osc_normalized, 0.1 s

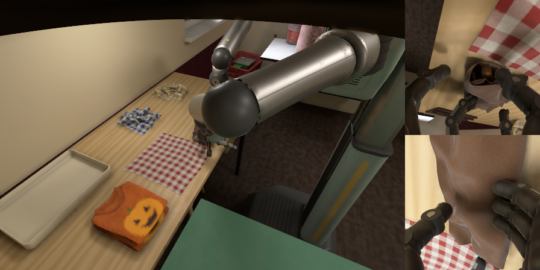R 511 80 820, 21 7 -97, -92 -33 -22, 45, tips 0 -32 145, 23 31 146, 0 31 147, -23 31 146. L 436 182 812, 9 -47 -88, 94 33 -8, 49, tips 0 35 145, 23 -102 129, 0 -32 147, -23 -101 131. Base. Camera 173 842 1446, 32 -70 -64, -91 -42 1

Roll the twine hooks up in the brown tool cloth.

[0.000, 0.000, 0.000, 0.000, 0.000, 0.000, 0.25, 0.000, 0.000, 0.000, 0.000, 0.000, 0.000, 0.000, 0.000, 0.000, 0.000, 0.000, 0.000, 0.000, 0.000, 0.000, 0.000, 0.000, 0.000, 0.22, 0.000, 0.000, 0.000, 0.000, 0.000, 0.000, 0.000, 0.000, 0.000, 0.000, 0.000, 0.000, 0.000, 0.000, 0.000]
